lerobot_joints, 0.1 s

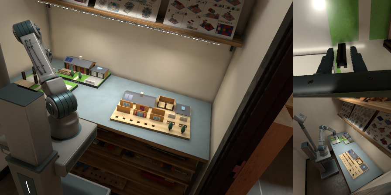R joints -67 46 -28 96 27 46 26, 429 401 56, 0 -1 -100, -1 100 -1, 33. Torso joints 546. Base. Camera -572 -520 854, 82 17 -55, 29 -94 15
{"j1.pos": -67.0, "j2.pos": 45.5, "j3.pos": -28.0, "j4.pos": 95.5, "j5.pos": 27.3, "j6.pos": 46.4, "j7.pos": 26.0, "grip.pos": 30, "t1.pos": 546.1, "forward.pos": 0.0, "left.pos": 0.0, "turn_left.pos": 0.0}

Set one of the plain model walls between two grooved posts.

{"j1.pos": -67.5, "j2.pos": 43.7, "j3.pos": -28.8, "j4.pos": 95.2, "j5.pos": 26.2, "j6.pos": 48.4, "j7.pos": 26.9, "grip.pos": 30, "t1.pos": 546.2, "forward.pos": -0.1, "left.pos": 0.0, "turn_left.pos": 0.0}
